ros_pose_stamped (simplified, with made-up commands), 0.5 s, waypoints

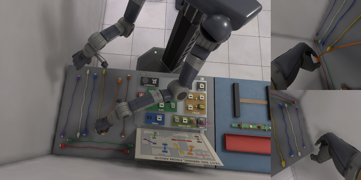R 589 -128 225, -2 -23 -97, 100 -6 -1, 23, tips 15 21 124, 15 73 126, 6 43 74, -10 40 66, -21 39 60. L 725 211 92, 38 38 -85, -77 63 -7, 9, tips 15 -29 125, 16 -61 126, 7 -44 65, -10 -41 58, -21 -41 53. Base. Camera 601 346 1206, -15 -19 -97, -80 61 1
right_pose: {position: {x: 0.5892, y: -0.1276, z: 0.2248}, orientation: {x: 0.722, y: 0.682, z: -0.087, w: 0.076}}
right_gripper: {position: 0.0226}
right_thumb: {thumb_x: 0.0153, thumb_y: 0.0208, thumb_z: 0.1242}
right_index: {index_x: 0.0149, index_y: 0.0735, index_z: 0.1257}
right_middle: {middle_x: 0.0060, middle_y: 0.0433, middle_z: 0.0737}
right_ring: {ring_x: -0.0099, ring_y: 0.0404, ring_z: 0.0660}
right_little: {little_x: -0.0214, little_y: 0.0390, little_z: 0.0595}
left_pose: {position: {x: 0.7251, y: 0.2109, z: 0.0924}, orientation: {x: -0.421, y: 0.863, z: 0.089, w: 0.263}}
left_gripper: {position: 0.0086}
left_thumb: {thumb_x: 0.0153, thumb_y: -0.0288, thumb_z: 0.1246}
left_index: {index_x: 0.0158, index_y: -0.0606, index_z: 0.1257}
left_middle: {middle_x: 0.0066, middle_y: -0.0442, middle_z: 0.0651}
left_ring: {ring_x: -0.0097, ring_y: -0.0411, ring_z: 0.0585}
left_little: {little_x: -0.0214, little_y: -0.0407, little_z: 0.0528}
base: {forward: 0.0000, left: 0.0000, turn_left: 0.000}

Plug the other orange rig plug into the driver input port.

right_pose: {position: {x: 0.5331, y: -0.0665, z: 0.1611}, orientation: {x: 0.820, y: 0.546, z: -0.153, w: 0.082}}
right_gripper: {position: 0.0224}
right_thumb: {thumb_x: 0.0151, thumb_y: 0.0209, thumb_z: 0.1242}
right_index: {index_x: 0.0147, index_y: 0.0728, index_z: 0.1257}
right_middle: {middle_x: 0.0060, middle_y: 0.0435, middle_z: 0.0740}
right_ring: {ring_x: -0.0099, ring_y: 0.0404, ring_z: 0.0658}
right_little: {little_x: -0.0210, little_y: 0.0393, little_z: 0.0589}
left_pose: {position: {x: 0.7227, y: 0.1854, z: 0.1135}, orientation: {x: -0.520, y: 0.846, z: 0.024, w: 0.120}}
left_gripper: {position: 0.0000}
left_thumb: {thumb_x: 0.0160, thumb_y: -0.0350, thumb_z: 0.1232}
left_index: {index_x: 0.0167, index_y: -0.0539, index_z: 0.1237}
left_middle: {middle_x: 0.0065, middle_y: -0.0442, middle_z: 0.0647}
left_ring: {ring_x: -0.0107, ring_y: -0.0419, ring_z: 0.0576}
left_little: {little_x: -0.0212, little_y: -0.0410, little_z: 0.0523}
base: {forward: 0.0000, left: 0.0000, turn_left: -0.001}
